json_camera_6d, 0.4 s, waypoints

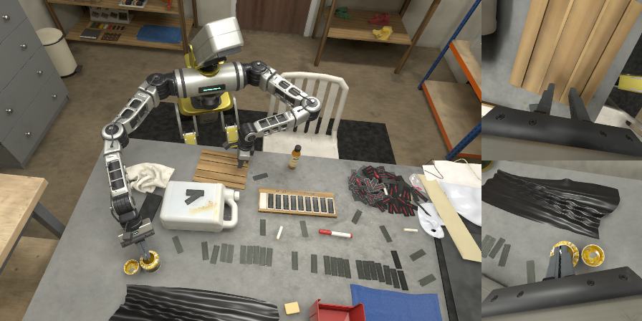R -334 334 1035, 25 91 33, -89 35 -30, 1. L -4 10 1353, -18 60 78, -1 -79 61, 28. Base. Camera 1848, 4 -59 -81
{"right": {"position": [-0.334, 0.334, 1.035], "rotation": [0.390, 0.217, -0.895, -0.887, 0.350, -0.302], "gripper": 0.001}, "left": {"position": [-0.004, 0.010, 1.353], "rotation": [-0.984, -0.098, -0.147, -0.011, -0.795, 0.607], "gripper": 0.028}, "base": [0.000, 0.000, 0.000]}

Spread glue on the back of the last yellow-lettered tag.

{"right": {"position": [-0.335, 0.343, 1.048], "rotation": [0.390, 0.216, -0.895, -0.887, 0.350, -0.302], "gripper": 0.000}, "left": {"position": [0.099, 0.038, 1.343], "rotation": [-0.894, 0.016, -0.447, -0.294, -0.776, 0.559], "gripper": 0.032}, "base": [0.000, 0.000, 0.000]}
